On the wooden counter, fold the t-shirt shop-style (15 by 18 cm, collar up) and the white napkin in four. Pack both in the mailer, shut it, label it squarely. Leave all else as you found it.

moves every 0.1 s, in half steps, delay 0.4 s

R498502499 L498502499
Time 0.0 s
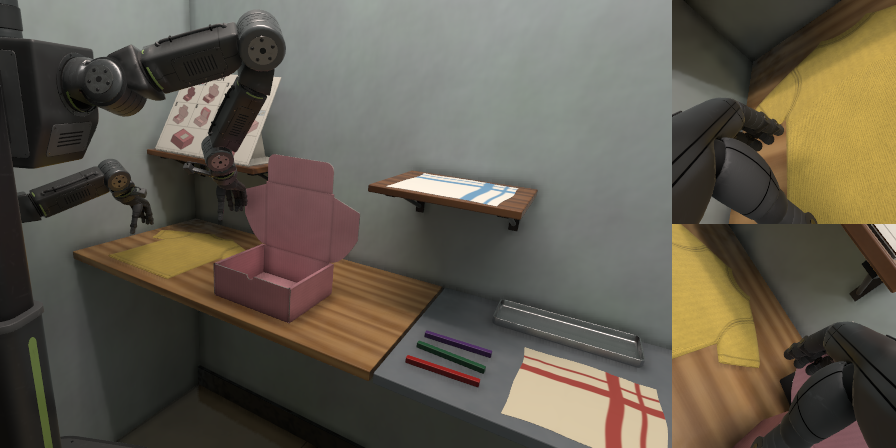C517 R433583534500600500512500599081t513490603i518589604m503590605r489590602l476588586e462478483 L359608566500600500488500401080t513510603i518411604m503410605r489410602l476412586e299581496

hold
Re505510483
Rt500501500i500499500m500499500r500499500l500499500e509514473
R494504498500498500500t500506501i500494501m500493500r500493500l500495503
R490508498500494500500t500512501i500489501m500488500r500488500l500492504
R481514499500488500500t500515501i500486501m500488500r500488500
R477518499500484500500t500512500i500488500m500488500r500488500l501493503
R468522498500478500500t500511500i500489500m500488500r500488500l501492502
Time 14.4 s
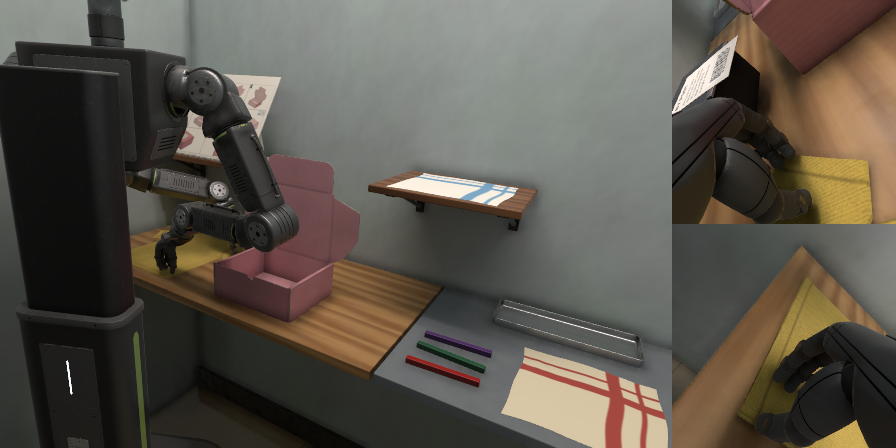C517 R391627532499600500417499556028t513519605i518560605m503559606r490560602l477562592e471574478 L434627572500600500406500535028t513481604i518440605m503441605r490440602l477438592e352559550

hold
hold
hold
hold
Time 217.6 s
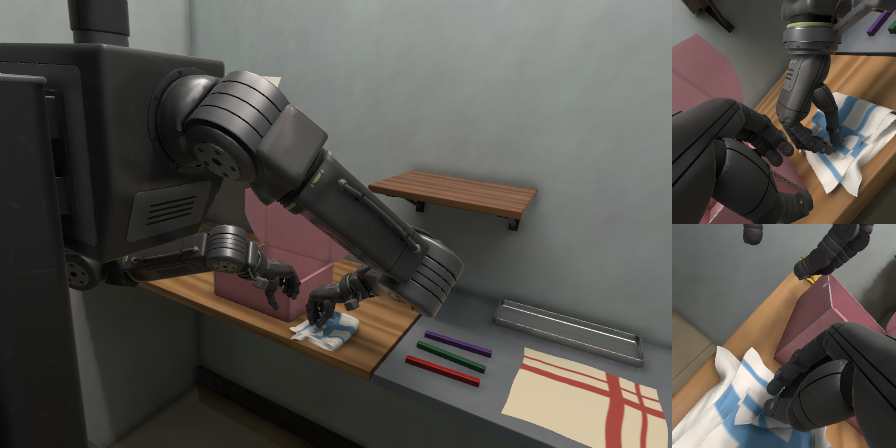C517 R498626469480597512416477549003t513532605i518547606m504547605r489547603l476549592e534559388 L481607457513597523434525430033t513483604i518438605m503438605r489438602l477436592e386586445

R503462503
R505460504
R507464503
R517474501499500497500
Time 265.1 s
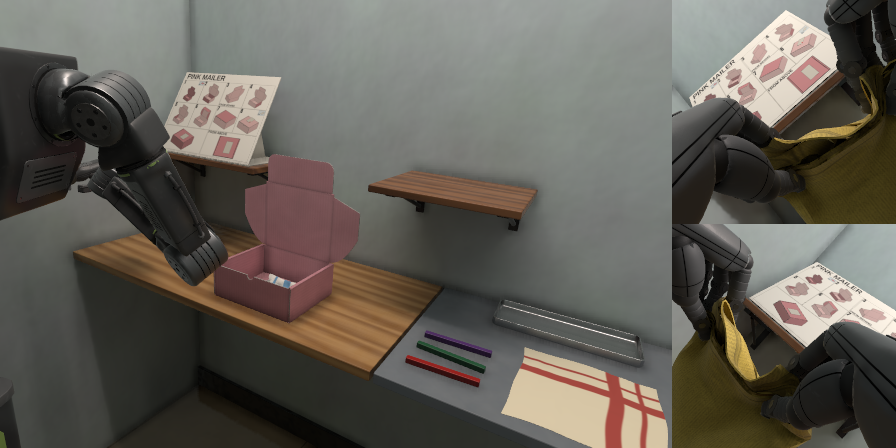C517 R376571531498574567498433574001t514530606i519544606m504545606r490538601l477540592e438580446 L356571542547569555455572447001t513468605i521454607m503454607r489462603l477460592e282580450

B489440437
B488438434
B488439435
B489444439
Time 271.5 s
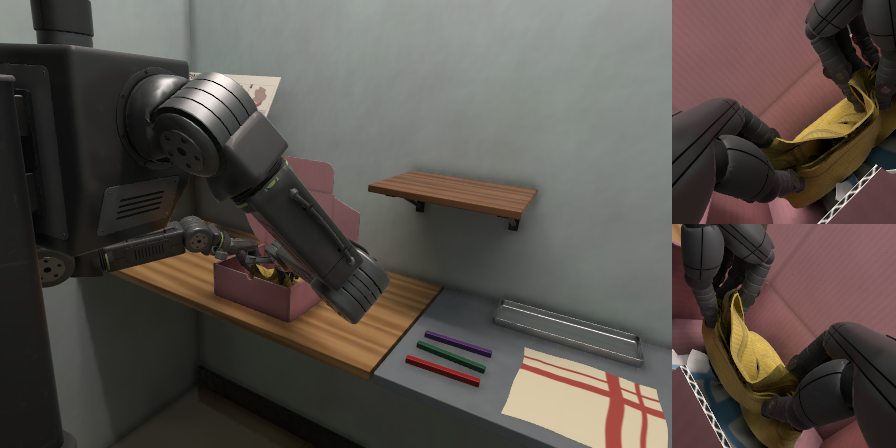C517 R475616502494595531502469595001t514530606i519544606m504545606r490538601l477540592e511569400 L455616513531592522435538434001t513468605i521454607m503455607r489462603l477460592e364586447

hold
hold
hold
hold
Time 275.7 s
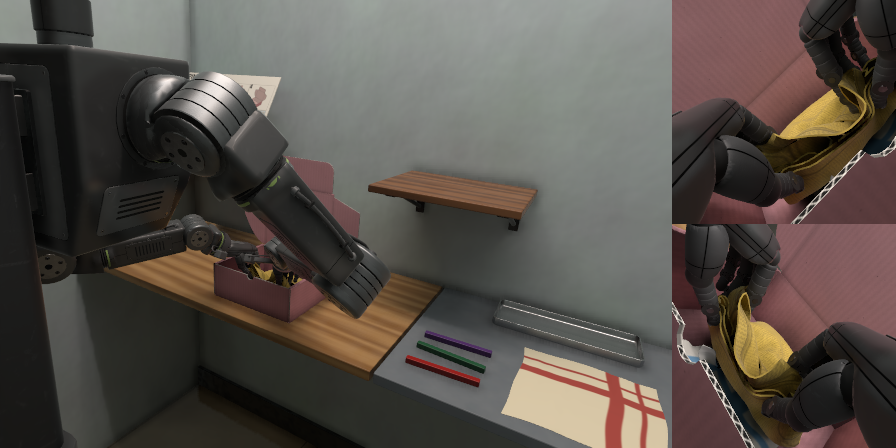C517 R474618501493597524502476597005t514531604i519547606m503549605r489547602l475549593e511568402 L455618512527595517433531433005t512469604i518450607m503451606r489455603l475451593e364585449

R500488500t500501500i500499500 L500490500t500499500m500501500
R500480496 L498480499
R499464493 L494464498
R499450491 L493452497
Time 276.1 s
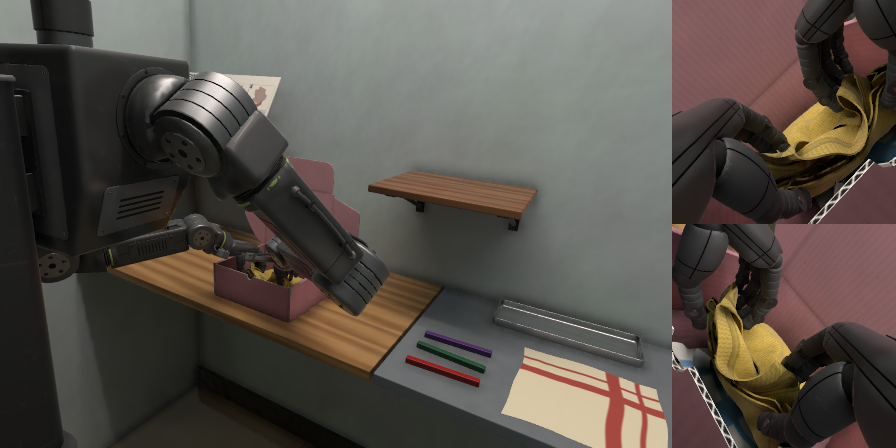C517 R474617502493597524502476597028t513519604i517560605m503559605r489558602l476560592e511568403 L456618513527595517433531433028t512481604i517440605m503440605r489441603l477440592e365585450

R499442491 L492444494
R499442493 L489440495
R498448495500502500500 L484438498500502500500
R496454498499506497500e511484511 L473436502501504503500
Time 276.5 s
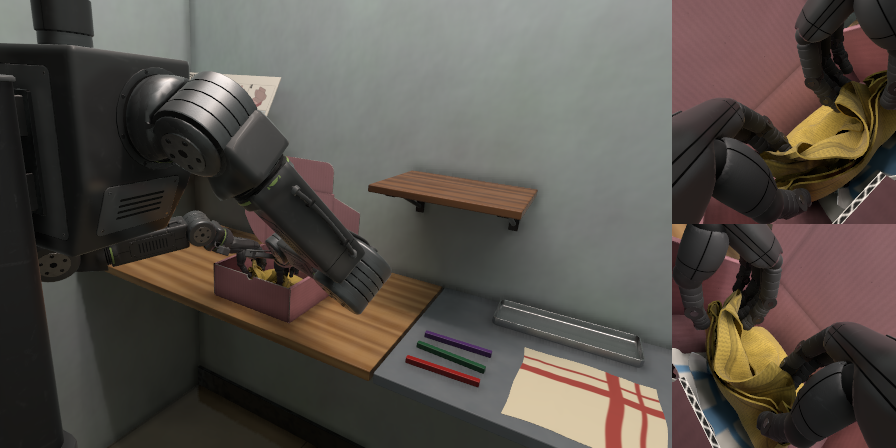C517 R474615502493597524502476597026t513520604i517559605m503559605r489559602l476561592e512567403 L456615513527595517433531433027t512480604i518441605m503441605r489441603l476439592e365585450

R495456502500510496500 L458434509503508503500
R493458506500514494500 L445432514505510504500
R491462507499516491500 L437434515507512505500
R490466509499516491500 L437438515507512505500
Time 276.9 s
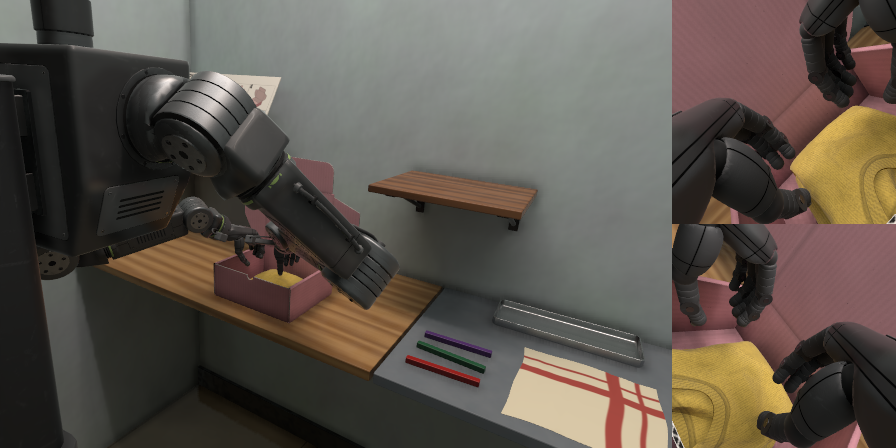C517 R474606501494597525502476597026t513520604i517559605m503559605r489559602l476561592e515565403 L454606513527595517433531433026t512480604i518441605m503441605r489441603l476439592e363584452

R493474508499514491500 L445450514507510505500
R495480507500512494500 L457462510505508504500
L474478506503506503500
R498494499
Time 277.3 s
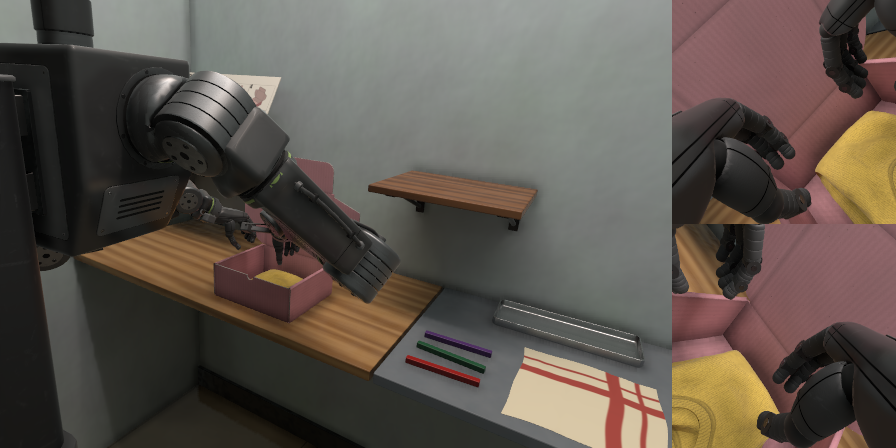C517 R474599502498597525508476597026t513520604i517559605m503559605r489559602l476561592e515564405 L447596515526595518429531437026t512480604i518441605m503441605r489441603l476439592e356581456

hold
hold
hold
hold
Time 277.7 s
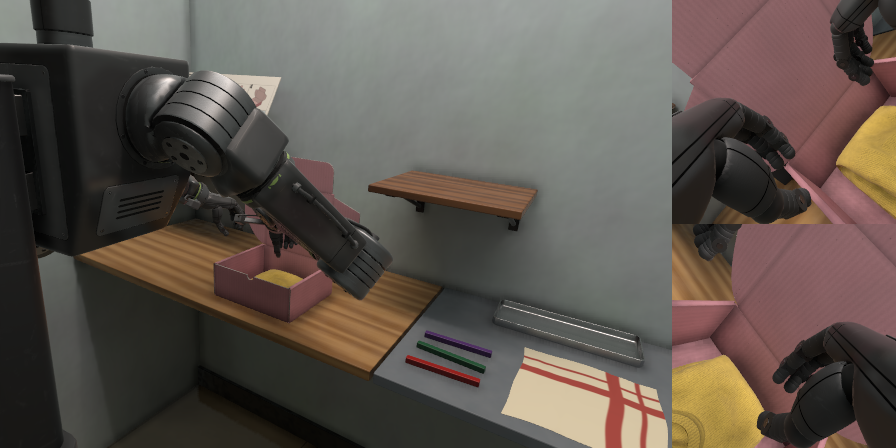C517 R473596504503597524513476596026t513520604i517559605m503559605r489559602l476561592e512564408 L440589517525595519425531441026t512480604i518441605m503441605r489441603l476439592e349578460

hold
R509498493503498499500t500504500i500496500m500495500r500495500l500495500 L506484496501498498500t500501500m500499500l500499500
R521494487507496499500 L515468495502494496500
R535490478512494498500i500496500m500495500r500495500l501495500 L528444494504490495500
R547486470516492498500t500503500i500495500m500495500r500494500l501494500 L536428495507488494500
R556484464520490498500t500503500m500495500r500495500l500495500 L545414497507486492500
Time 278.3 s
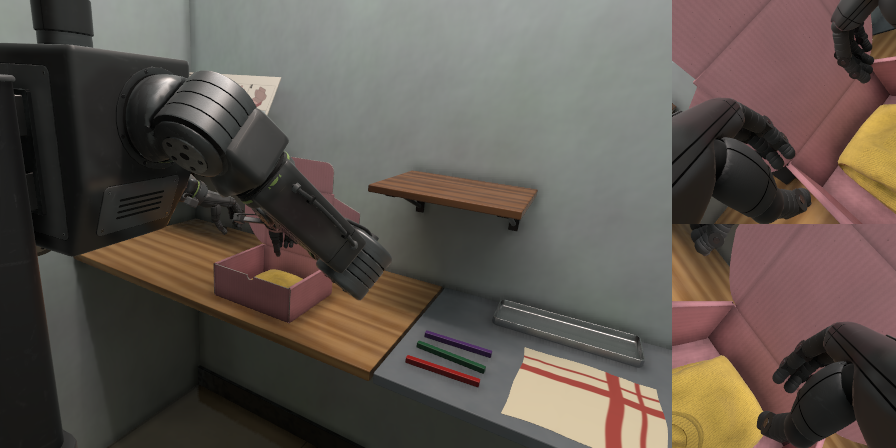C517 R473595503503597524514475596026t513520604i517559605m503559605r489559602l476561592e512564408 L439588517524595519425531442026t512480604i518441605m503441605r489441603l476439592e349577461

R563482461522490498500t500503500i500495500m500495500r500494500l500495500 L548406498507484492500
R566480460524488499500t500503500i500495500m500496500 L550400499507482492500
R568480461524488499500t500504500m500497500l500498500 L551398502507482494500
R567480463524488499500 L548400504507482494500
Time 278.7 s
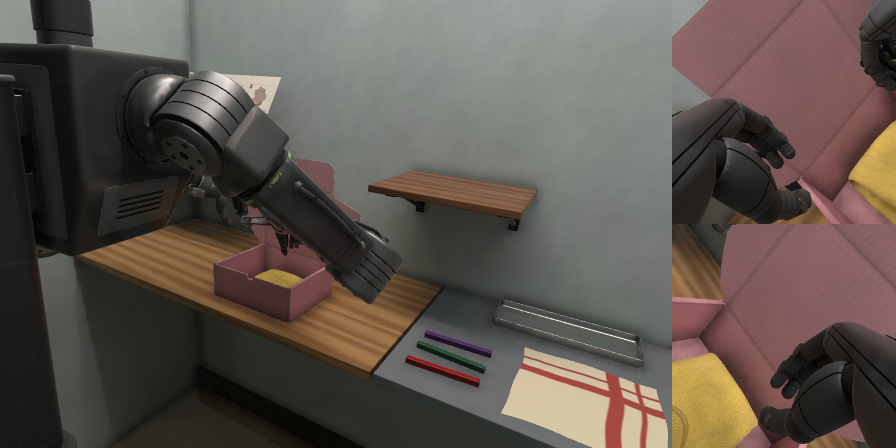C517 R478593501504595530510470595015t513525604i517553605m503552605r489552602l477553592e516563404 L443580517526594522428534439028t512481604i518441605m503440605r489441603l476439592e353578462

R563482463524488499500t500504500e535464426 L548404509504482495500e556444575
R561482467524488499500t500507498i500495499m500498499 L544410514503482497500e497376635
R559484472524488499500t500501500i500499500m500499500 L541414521501482498500e463312671
R561486477523488501500t500504498i500497499m500499499 L533420531500480500500e459276663
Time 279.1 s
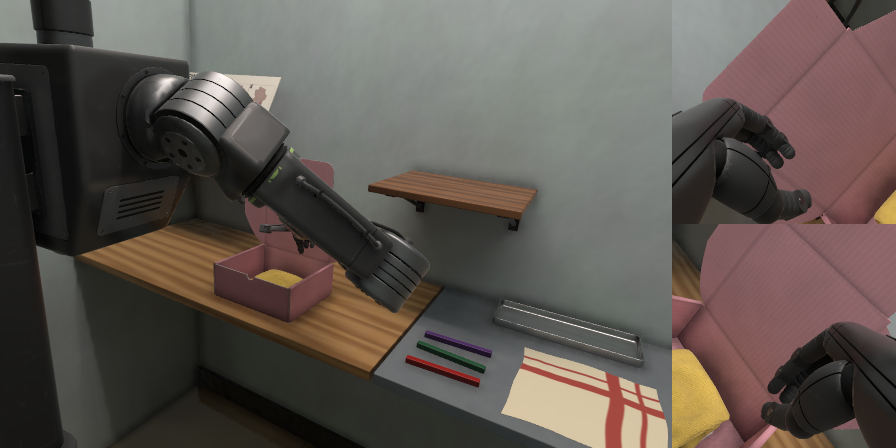C517 R488590495502591542505458591006t513529604i517547605m503547605r489547602l477549592e523560391 L451565517527592528436539434028t512481604i518441605m503440605r489441603l476439592e365577466

R565486483525486502500t500498501i500502500m500501500 L527424539497478501500e482276624
R569486485525486502500 L527426546495478502500e507306583
R571486486525486502500m500501501 L529430546495480502500e524340551
R569488489523486501500 L530442547495484502500e534380529
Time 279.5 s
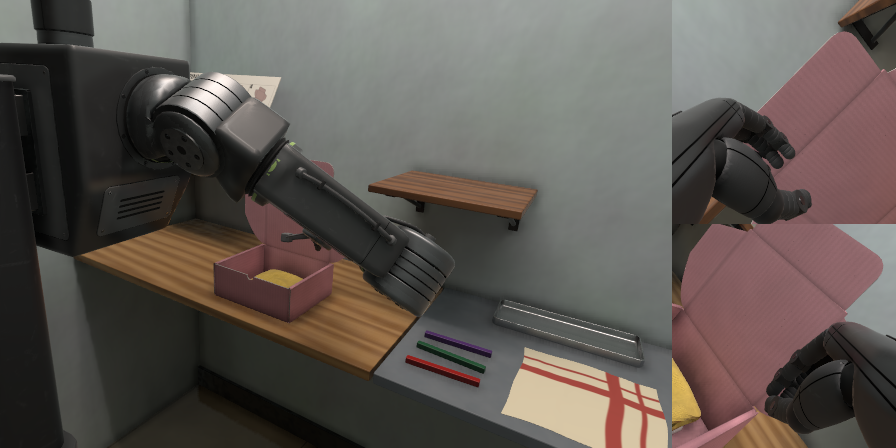C517 R498587491499585553499447585000t513533604i517545605m503546605r489547602l477549592e528555380 L460550519526591532442541430028t512481604i518441605m503440605r489441603l476439592e370563483

R564488492523488503500 L529456544495488502500e533410515
R557490493521488502500 L528478544491492505500e536428508
R550492494518490503500 L526494543489496506500e531442504
R538494496514492502500 L523504540486498507500e530454501
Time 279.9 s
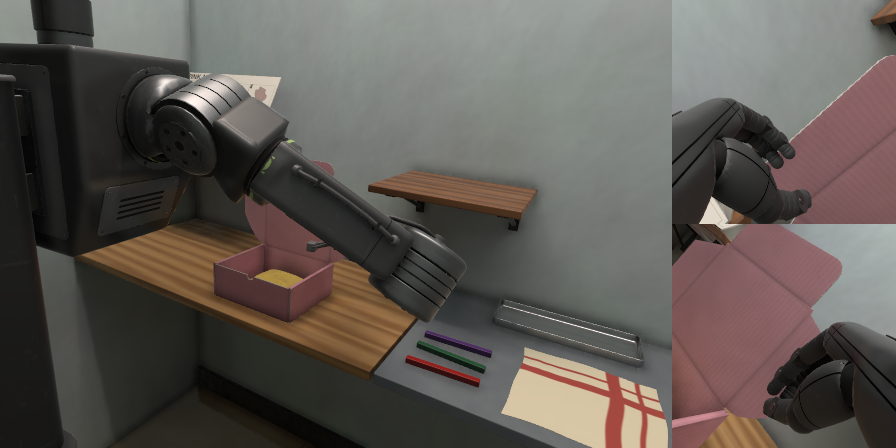C517 R509584489494577564493436577002t513532604i517546605m503547605r489547602l477549592e529552373 L464539526521592533450539423028t512481604i518441605m503440605r489441603l476439592e369532499

R529496499510496502500 L518506535486500507500e526462500
R515498500506498500500 L511506522489500506500
hold
hold
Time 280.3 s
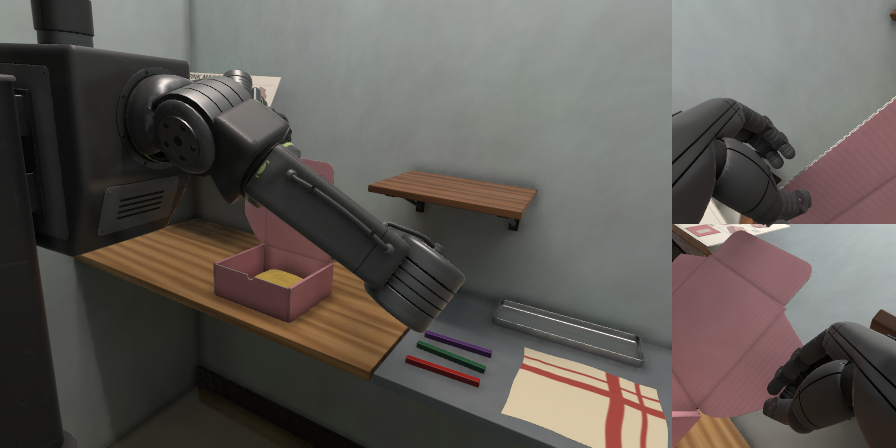C517 R517582489489569571489428569002t513531604i517547605m503547605r489547602l477549592e528554369 L469535533517594529453534419028t512481604i518441605m503440605r489441603l476439592e375519501

L498500499
hold
hold
hold
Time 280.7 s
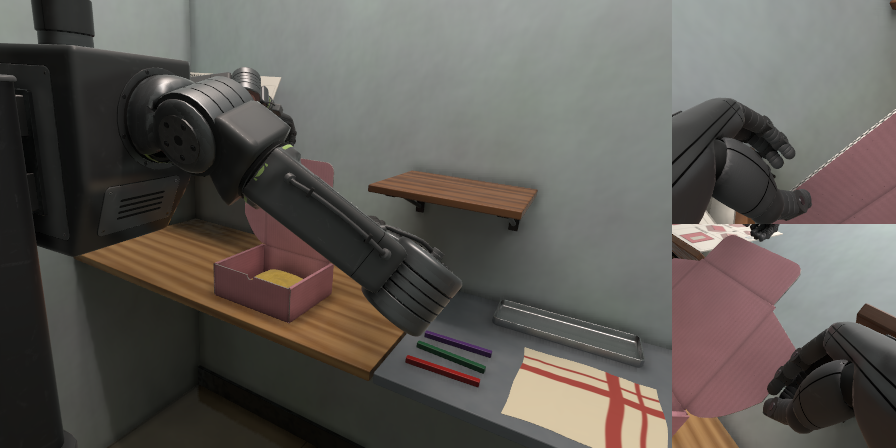C517 R520582489487567573489426566002t513531604i517547605m503547605r489547602l477549592e527555369 L471536537514596524452527417028t512481604i518441605m503440605r489441603l476439592e378514501

hold
L496500498
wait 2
L499508502497500501500t500495500i500504500m500505500r500505500l501506500
L502518505495500502500e504492500
L504528506492500503500t500495500m500505500e509492499
L503532508492500503500t501496499m500501500l500501500e509492499
L502534505494500504500t502484495i500508498m500504498e509498499
L500534504t500499500i500500501m500501500
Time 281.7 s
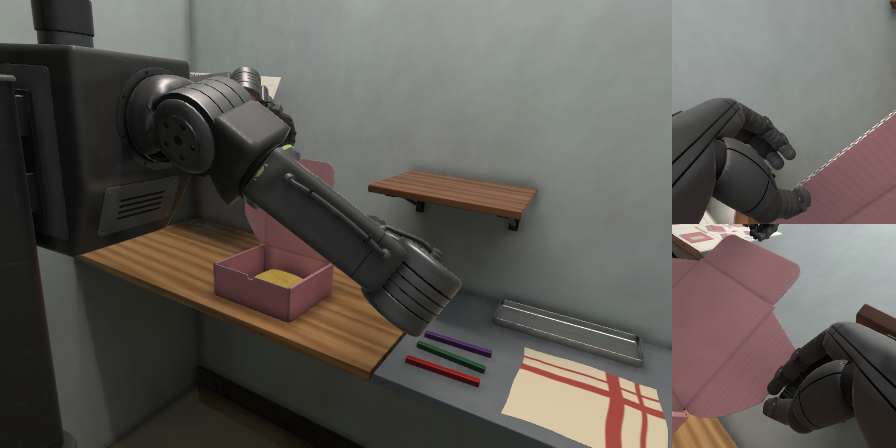C517 R520582489488567573489426566002t513531604i517547605m503547605r489547602l477549592e527555369 L471536537513596523451527417023t512479604i518443605m503443605r489443603l477442592e378514501

L499534502497500503500t501490497i500505499m500504499
L499532502t499507502i500498501m500499501
L498528499t499506502
L498520499
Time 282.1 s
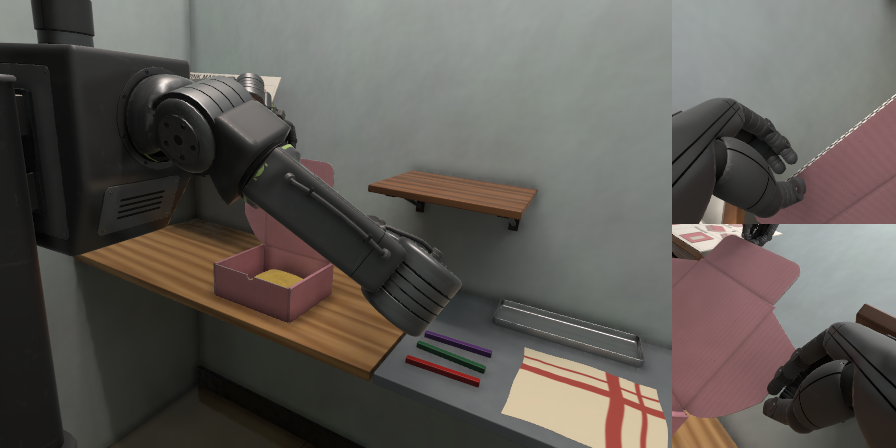C517 R520582489488567573489426566002t513531604i517547605m503547605r489547602l477549592e527555369 L472541538511597519451523416008t514468602i518449604m503447604r489445603l477444592e379513501

L498512499
hold
L498504499
hold
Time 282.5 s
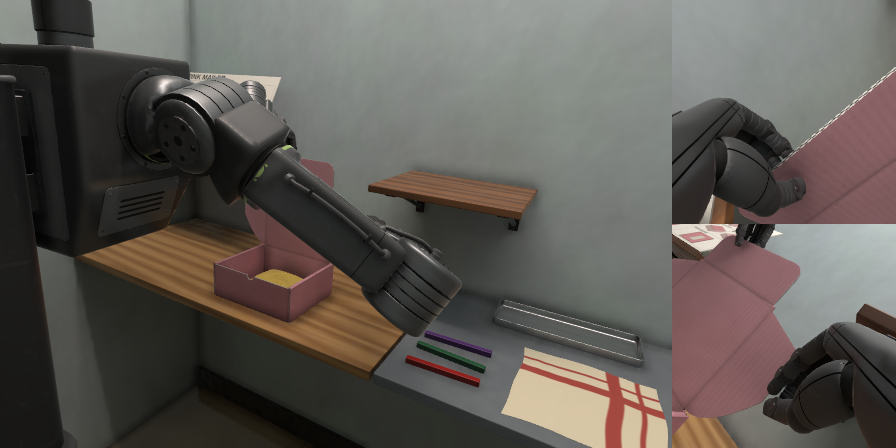C517 R520582489488567573489426566002t513531604i517547605m503547605r489547602l477549592e527555369 L472546538510598518451521416013t513473604i518447605m503447605r489445603l477444592e380515501

hold
hold
Lt500497500i500503500m500503500r500504500l500502500
Lt500495500i500505500m500505500r500506500l500505500
Lt500495500i500505500m500505500r500506500
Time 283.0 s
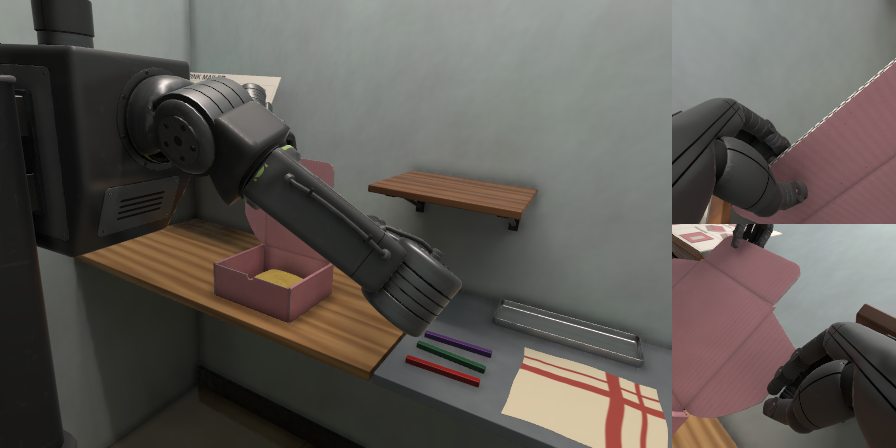C517 R520582489488567573489426566002t513531604i517547605m503547605r489547602l477549592e527555369 L472547539510598518451521416015t512474605i518447605m503447605r489445603l477444592e380515501

Lt500495500i500505500m500505500r500506499l500505500
Lt500495500i500505500m500505500r500506499l500505500
Lt500495500i500506500m500505500r500506500l500505500
Lt500498499i500502499m500500499r500501500l500506500
Lt501492497i499503498m500500499r501502499l500505500
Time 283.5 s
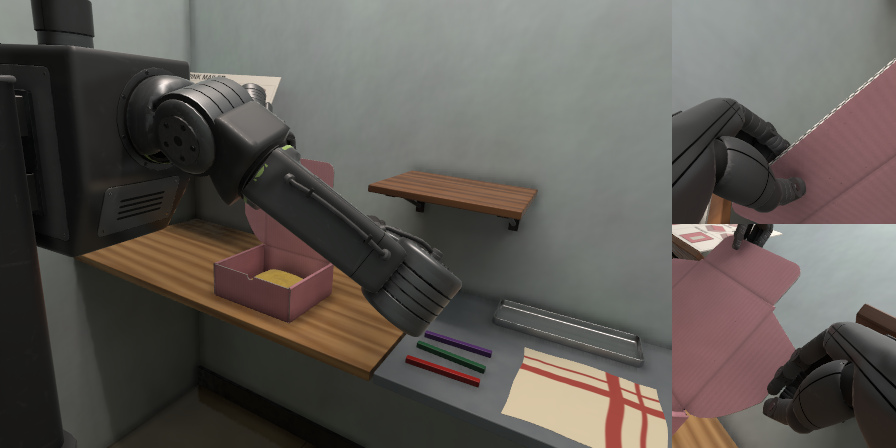C517 R520582489488567573489426566002t513531604i517547605m503547605r489547602l477549592e527555369 L472547539510598518451521416007t512470605i518451605m503451605r489451603l477448592e380515501

Lt502486495i499505497m500502499r501503499l501501500
Lt502483494i500504497m500502499l501501500
Lt502484494r500501499
L496502494503500497500r500503499
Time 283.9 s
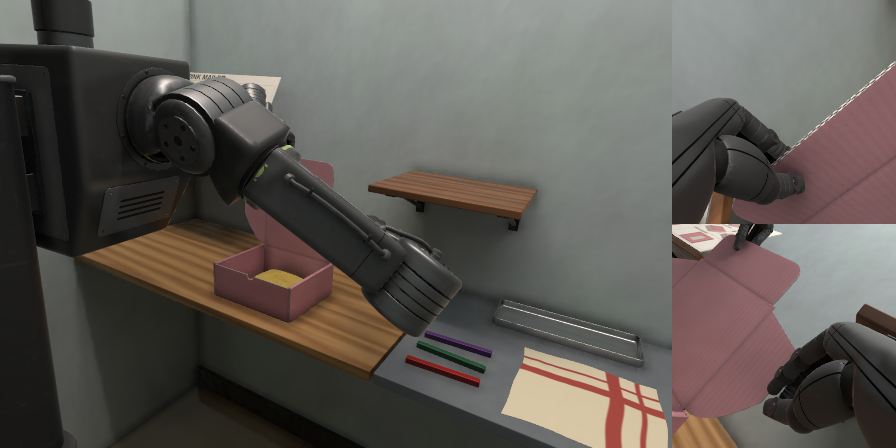C517 R520582489488567573489426566002t513531604i517547605m503547605r489547602l477549592e527555369 L472547538510598518451521416001t512469605i518455606m503455605r489455603l476454592e380515501

L495500491507500494500t501487495m501502499l501502499
L491502485512500492500r500503499l501502499
L488502482517500490500
L488504478522500488500
